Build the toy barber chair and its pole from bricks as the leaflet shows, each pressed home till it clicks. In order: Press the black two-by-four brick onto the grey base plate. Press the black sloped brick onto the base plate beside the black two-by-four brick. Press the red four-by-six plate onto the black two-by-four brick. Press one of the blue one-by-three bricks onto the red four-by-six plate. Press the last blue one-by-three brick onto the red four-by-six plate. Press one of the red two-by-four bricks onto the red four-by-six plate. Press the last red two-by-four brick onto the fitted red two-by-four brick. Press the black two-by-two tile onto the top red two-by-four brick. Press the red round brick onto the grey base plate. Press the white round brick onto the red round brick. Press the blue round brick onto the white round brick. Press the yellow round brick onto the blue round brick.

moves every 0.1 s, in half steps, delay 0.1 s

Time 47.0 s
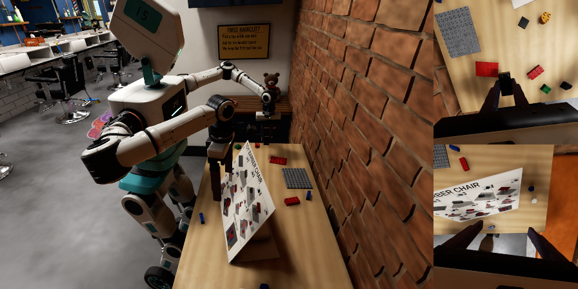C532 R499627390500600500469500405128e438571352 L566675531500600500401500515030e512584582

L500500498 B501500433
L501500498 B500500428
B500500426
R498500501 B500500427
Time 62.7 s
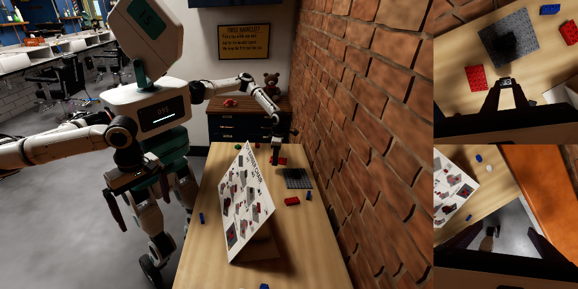C532 R445627363500600500428500431128e370571360 L573689500500600500469500405030e535595561

L549506453500466500500e529510446
L551512453500470500500e530510438
L542522462500482498500
L525532480500492498500
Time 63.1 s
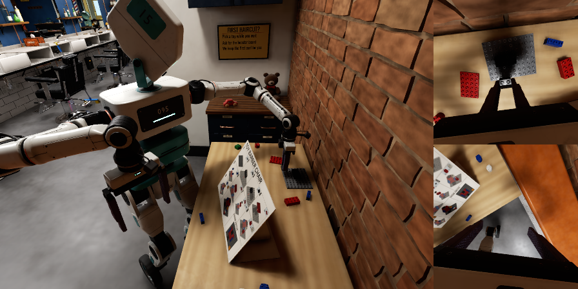C532 R445627363500600500428500431128e370571360 L583691490499600500493500400030e542598549

L511524492
L502514498
L500506500
hold
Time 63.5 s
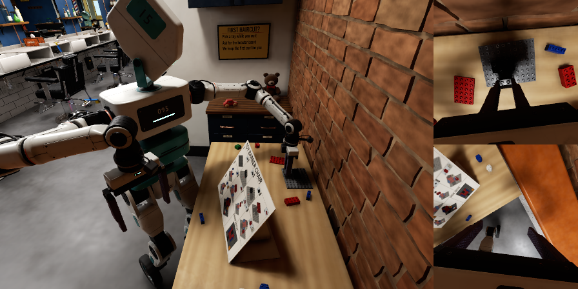C532 R445627363500600500428500431128e370570360 L585696488500600500495500400030e543601544

L500500500
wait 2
L500512500
L500522502
L500518500
